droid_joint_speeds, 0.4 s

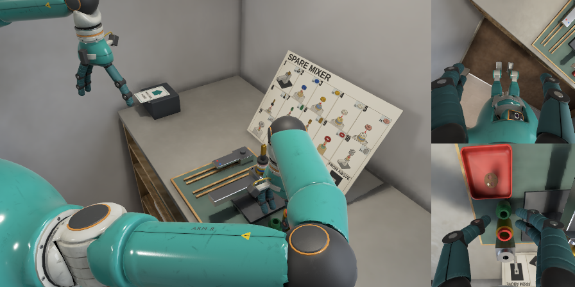R joints 107 112 -81 116 104 -82 -29, 412 -429 87, 0 0 -100, 55 84 0, 42, tips 0 -30 146, 12 29 147, -12 29 147. L joints 150 55 -84 96 -55 97 -15, 436 49 282, 0 0 -100, 0 -100 0, 126, tips 0 75 145, 12 -74 147, -12 -74 147. Torso joints 369. Base. Camera -107 -548 714, 69 37 -62, 45 -89 -3

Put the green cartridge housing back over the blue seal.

[-0.11, -0.03, -0.06, 0.03, -0.07, 0.16, 0.02, 0.67, 0.000, 0.000, 0.000, 0.000, 0.000, 0.000, 0.000, 0.000, 0.000, 0.00, 0.00, 0.00, 0.00, 0.00, 0.00, 0.00, 0.00, 0.000, 0.000, 0.000, 0.000, 0.000, 0.000, 0.000, 0.000, 0.000, 0.000, 0.000, 0.000, 0.000]
